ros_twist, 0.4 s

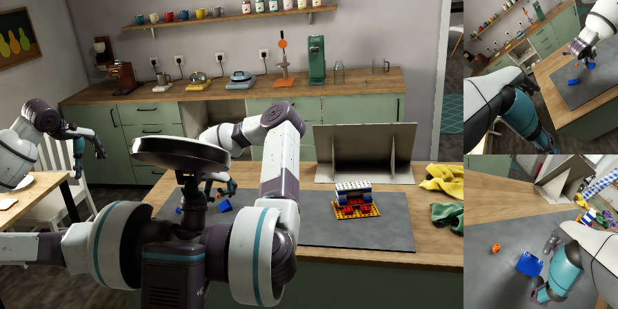R 688 139 65, 0 1 -100, 54 -84 -1, 34, tips 23 21 137, 24 95 139, 9 55 93. L 361 459 395, 0 0 -100, -100 1 0, 119, tips 21 14 152, 30 -130 154, 6 -130 154. Base. Camera -707 -433 962, 85 31 -42, 28 -95 -13

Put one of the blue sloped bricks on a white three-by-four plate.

right_twist: {linear: {x: 0.035, y: -0.012, z: -0.074}, angular: {x: 0.00, y: 0.00, z: -0.03}}
right_gripper: {position: 0.033}
right_thumb: {thumb_x: 0.000, thumb_y: 0.000, thumb_z: 0.000}
right_index: {index_x: 0.000, index_y: 0.000, index_z: 0.000}
right_middle: {middle_x: 0.000, middle_y: 0.000, middle_z: 0.000}
left_twist: {linear: {x: 0.000, y: 0.000, z: 0.000}, angular: {x: 0.00, y: 0.00, z: 0.00}}
left_gripper: {position: 0.119}
left_thumb: {thumb_x: 0.000, thumb_y: 0.000, thumb_z: 0.000}
left_index: {index_x: 0.000, index_y: 0.000, index_z: 0.000}
left_middle: {middle_x: 0.000, middle_y: 0.000, middle_z: 0.000}
cmd_vel: {linear: {x: 0.000, y: 0.000}, angular: {z: 0.000}}
